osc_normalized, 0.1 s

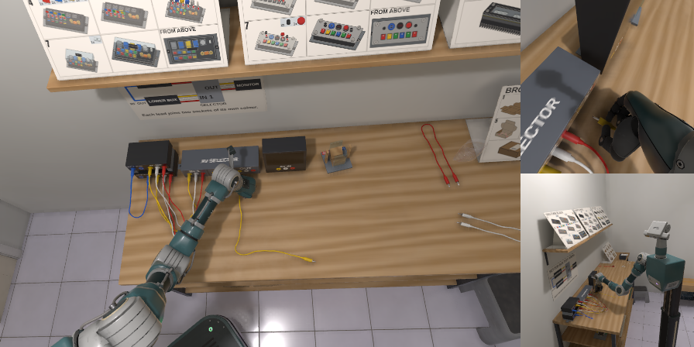R 377 -595 25, 42 23 -88, -53 -73 -44, 1, tips 18 35 106, 18 56 108, 6 45 62, -10 43 56, -22 42 51. Base. Camera -161 -434 1276, 38 -18 -91, -61 -79 -10

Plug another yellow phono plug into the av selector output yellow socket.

[0.023, -0.017, -0.004, 0.000, 0.000, 0.000, 0.99, 0.000, 0.000, 0.000, 0.000, 0.000, 0.000, 0.000, 0.000, 0.000, 0.000, 0.000, 0.000, 0.000, 0.000, 0.000, 0.000, 0.000, 0.000]
